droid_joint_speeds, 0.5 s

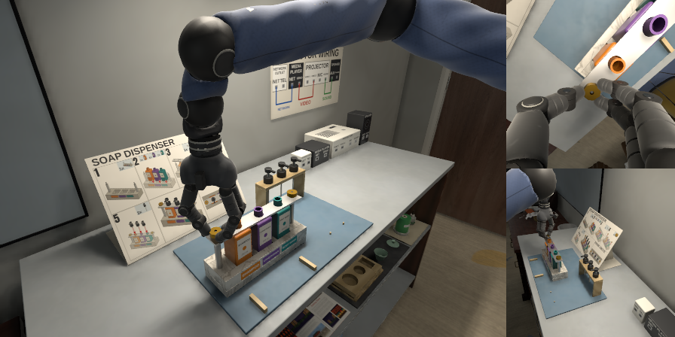R joints 115 -15 -98 83 -78 25 -37, 603 379 987, 0 0 -100, -69 -72 0, 16, tips 0 -21 176, 15 19 178, -15 17 177. Torso joints 583. Base. Camera 165 552 1341, 77 -48 -42, -54 -84 -3

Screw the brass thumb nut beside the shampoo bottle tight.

[-0.07, 0.01, 0.08, -0.01, -0.10, -0.08, 1.74, 0.99, 0.000, 0.000, 0.000, 0.000, 0.000, 0.000, 0.000, 0.000, 0.000, 0.000, 0.000, 0.000, 0.000]
